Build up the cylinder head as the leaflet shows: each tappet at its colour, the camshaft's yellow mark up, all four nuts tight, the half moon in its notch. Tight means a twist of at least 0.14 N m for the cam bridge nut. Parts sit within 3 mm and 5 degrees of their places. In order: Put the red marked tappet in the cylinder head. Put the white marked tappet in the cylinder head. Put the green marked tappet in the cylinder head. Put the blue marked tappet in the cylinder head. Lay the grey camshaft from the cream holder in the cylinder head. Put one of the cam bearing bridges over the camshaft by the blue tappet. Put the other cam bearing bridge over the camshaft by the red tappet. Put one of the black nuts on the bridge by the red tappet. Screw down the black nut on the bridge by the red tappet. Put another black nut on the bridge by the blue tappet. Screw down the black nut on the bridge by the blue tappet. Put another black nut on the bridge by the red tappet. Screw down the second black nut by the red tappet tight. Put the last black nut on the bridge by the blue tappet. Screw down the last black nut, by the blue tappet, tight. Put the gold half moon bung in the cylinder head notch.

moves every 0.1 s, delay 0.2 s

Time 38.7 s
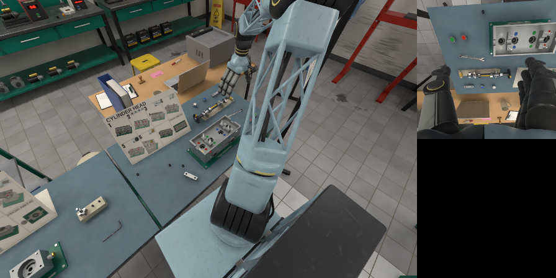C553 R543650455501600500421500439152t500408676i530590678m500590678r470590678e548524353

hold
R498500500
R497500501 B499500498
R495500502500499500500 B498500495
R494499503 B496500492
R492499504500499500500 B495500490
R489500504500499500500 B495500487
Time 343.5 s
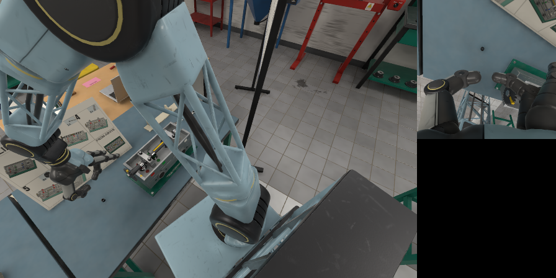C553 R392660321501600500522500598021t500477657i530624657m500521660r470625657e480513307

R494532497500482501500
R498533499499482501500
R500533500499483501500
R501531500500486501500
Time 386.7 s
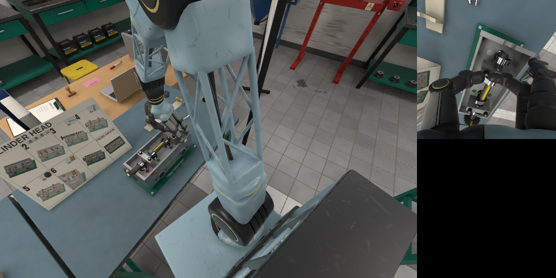C553 R452661388500600500593500463006t500485658i530596676m500513661r470595676e497510318

R500500501500511500500
hold
hold
R500500500500500500500
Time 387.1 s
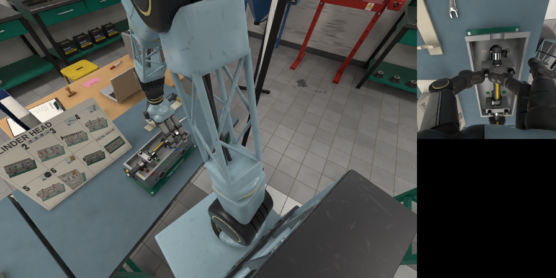C553 R452661388501600500575499433006t500485658i530596676m500513661r470595676e495510317

hold
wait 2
R500500501500500500500t500505497i500499500
R500500501500498500500t500502499m500496498
R500500501500483500500t500499500i500501500m500500501
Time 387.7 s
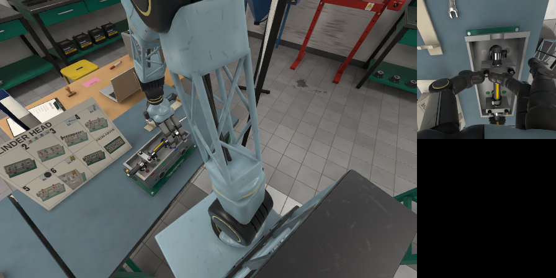C553 R452661388501600500575499433006t500485658i530596676m500513661r470595676e495510317

R500500501500466500500i500501500m500501500
R500500501500457501500
R500500500500455501500t500498500m500501499
R500500500500455500500t500497500m500502500
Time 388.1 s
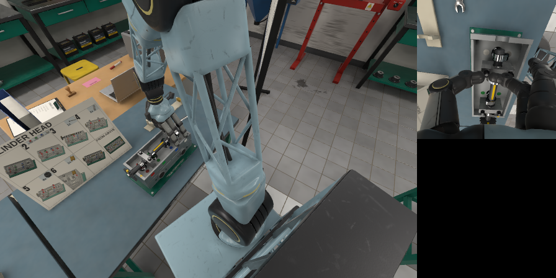C553 R452661388501600500592499460007t500484658i530596676m500514661r470595676e497510318

R500500500500455500500
R500500500500456500500i500512493m500502500r500512494
R501500500500456501500i500520488r500517491
R500500499500456501500i500520487m500500499r500517490
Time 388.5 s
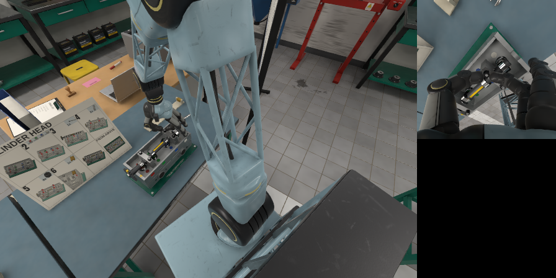C553 R452661388501600500599499516011t500482658i530596676m500516661r470595676e498510319

R500500500500456500500i500516489r500516489
R500500500500456500500i500510492r500513490
R500500500500456500500i500507495r500510492
R501500500500456500500
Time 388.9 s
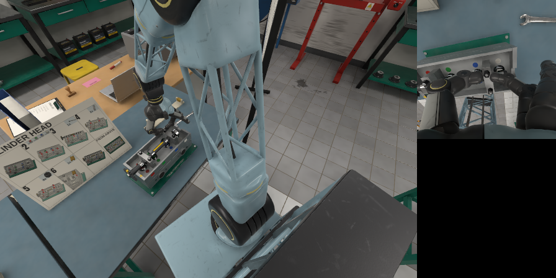C553 R452661388501600500569499572012t500481658i530617663m500517660r470614665e500510320

R500500500500456500500i500502498
R500500500500456500500
R500500500500456500500i500502498e509500507
R501500500499456500500
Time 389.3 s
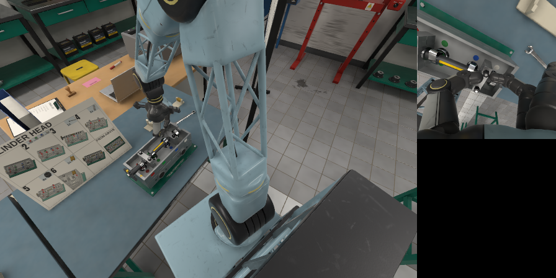C553 R452661388501600500512500599012t500481658i530623658m500516660r470624658e502510322

R501500500499456501500
R500500500500456501500
R500499499500456500500
R500500500500455500500
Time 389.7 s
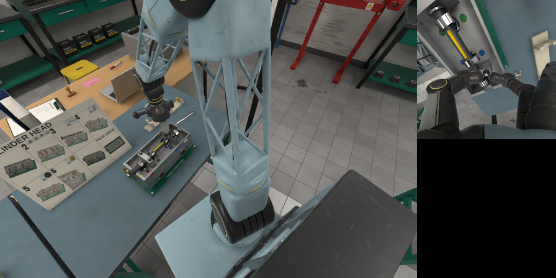C553 R452661388500600500443501582012t500481658i530623659m500516660r470624657e506510325

R500500501500454500500
R500500500500454500500
R500500500500454500500
R500500500499454500500
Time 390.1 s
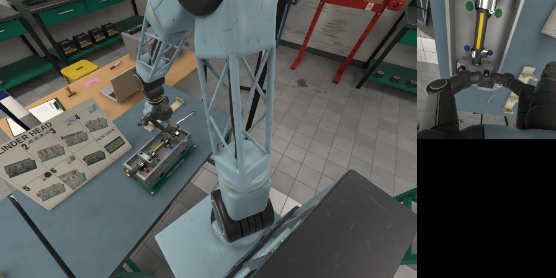C553 R452661388501600500404501530012t500481658i530623659m500516660r470624657e509511326

R501500500499454500500
R501500500500454500500
R500501500500454500500
R500500500500454500500
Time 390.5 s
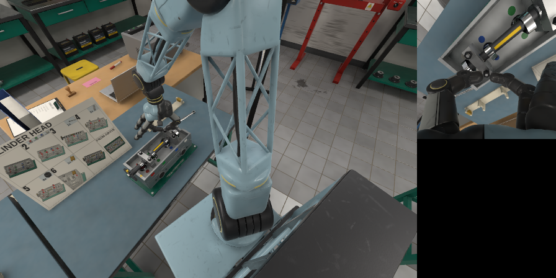C553 R452661388501600500404501471012t500481658i530623659m500516660r470624657e511511328

R500500500500454500500
R500500500500455500500
R500500500499458500500
R500500500499473500500
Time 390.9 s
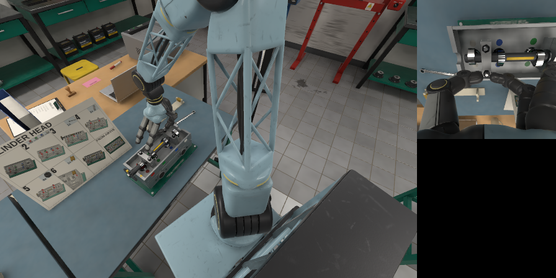C553 R452661388501600500450501413012t500481658i530623659m500516660r470624657e515512332

R501500500500490501500
R500500500
R500500500500500500500
hold
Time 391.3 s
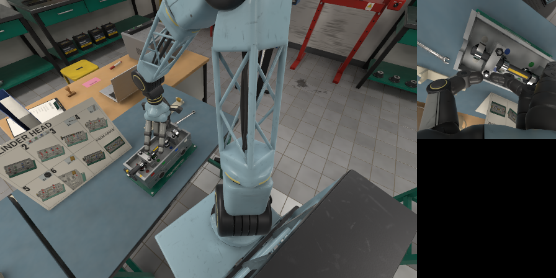C553 R452661388501600500481500402012t500481658i530623659m500516660r470624657e516512333

hold
R500499500500501500500t500502500i500502498m500498500
R500499500500502500500t500505500m500495500
R500500500500502500500
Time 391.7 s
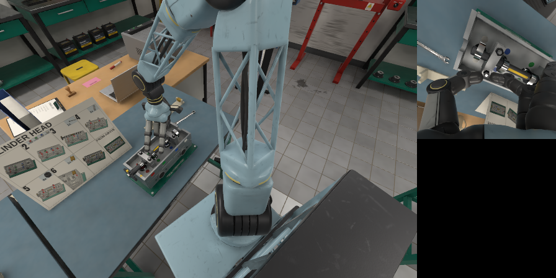C553 R452661388501600500481500402012t500481658i530623659m500516660r470624657e516512333

R500500500500505500500t500504500m500495500
R500500500500521500500t500500499m500498499
R500500500500538500500t500502498i500501499m500494496r500497502
R500500500501546500500t500504497i500497503m500491494r500493506
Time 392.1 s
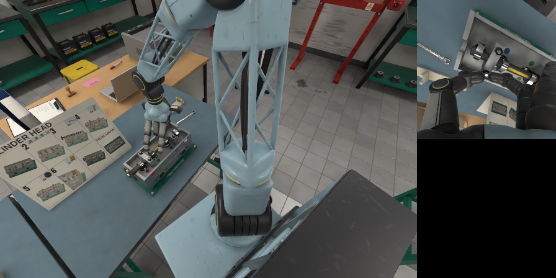C553 R452661388501600500477500403006t500484658i530622660m500514661r470624657e516512333

R500500501501546500500t500505497i500493506m500490494r500492506
R501499501500546500500t500506497i500491507r500492506
R501499500500546500500i500492506m500489494r500492506
R500499500500546500500i500494504r500492505
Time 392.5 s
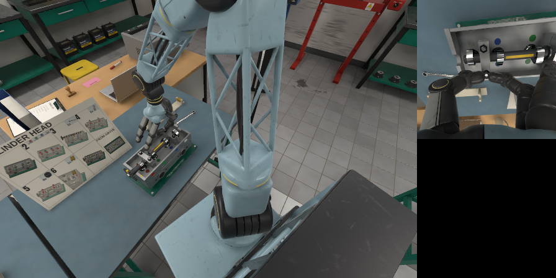C553 R452661388500600500421500439006t500484658i530617664m500513660r470617663e512511329

R500500500500545500500i500495503r500492505
R500500500500545500500i500495503r500492505
R500500500500546500500i500494504r500492505
R500500500500546500500i500494504r500492504
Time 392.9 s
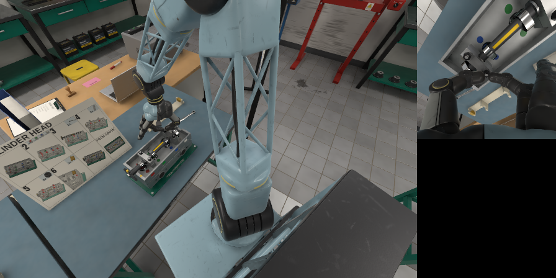C553 R452661388500600500400500501006t500485658i530608670m500514661r470607669e509511327

R500500500500546500500r500491504
R500500500500545500500i500499500
R500500500500545500500
R500500500500546500500i500500499
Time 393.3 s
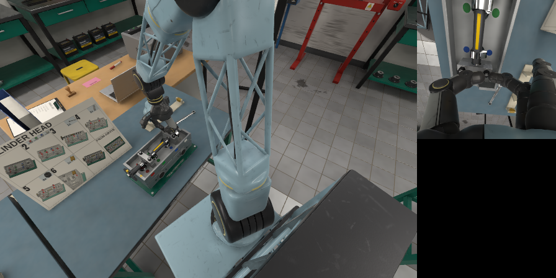C553 R452661388500600500423500563006t500485658i530603674m500514661r470597675e506510324

R500500500500546499500i500497501r500499501
R500500500500546499500i500495502
R500500500500545500500i500494503e498500498
R500500500500545500500
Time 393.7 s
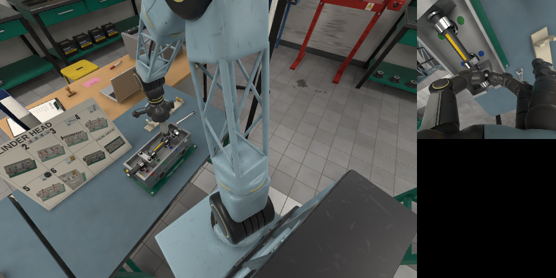C553 R452661388501600500470501596006t500485658i530601673m500513661r470595676e504510323

R500500500500546500500
R500500500500546500500
R500500500500546500500
R500500500500545499500
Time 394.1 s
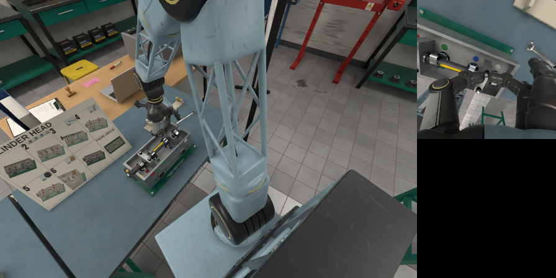C553 R452661388501600499544500590006t500485658i530596676m500513660r470594676e502510321

R500500501500545499500
R500500501500546500500
R500500501500546500500
R500500501500546499500
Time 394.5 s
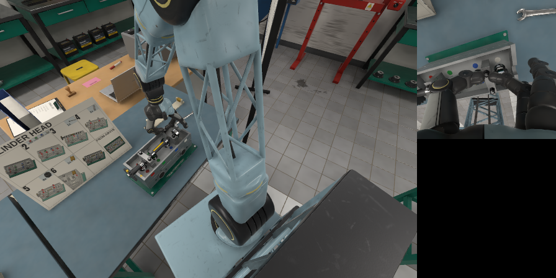C553 R452661388501600499586500552006t500485658i530595676m500513660r470594676e500510320

R499500501500546499500
R500500501500546500500
R500500501500545500500
R500500501500543499500
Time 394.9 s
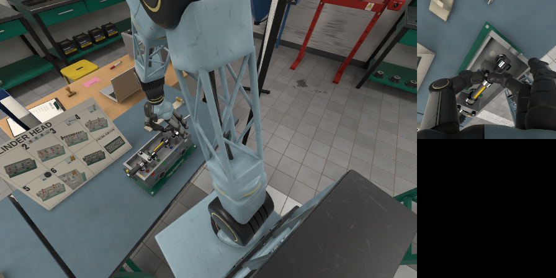C553 R452661388501600499599499487006t500485658i530595676m500513661r470594676e497510318

R500500501500529499500
R500500501500512500500
hold
hold
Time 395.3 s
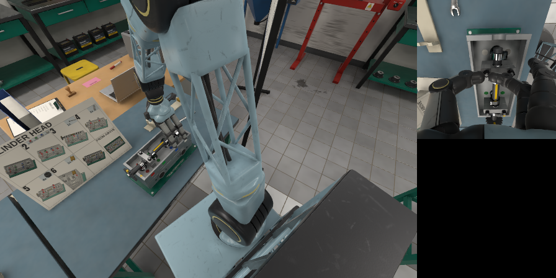C553 R452661388501600500575499434006t500485658i530595676m500513661r470594676e495510317

R500500501500500500500t500503498m500494497
R500500501500498500500t500501500m500499500
R500500501500482500500t500499500m500501500
R500500501500464500500
R500500500500456500500t500498500m500501500
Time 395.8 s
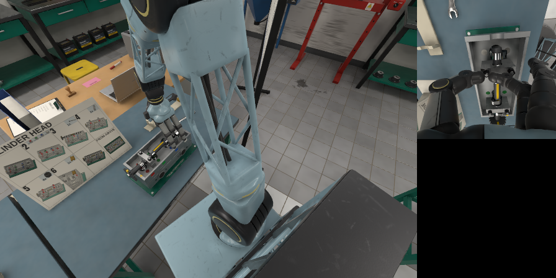C553 R452661388501600500576499435006t500485658i530595676m500514661r470594676e495510317

R500500500500455500500t500498500m500501500
R500500500500455501500t500497500m500503500
R500500500500454501500t500498500i500502499r500502499
R500500500500455500500i500515492m500501500r500515492
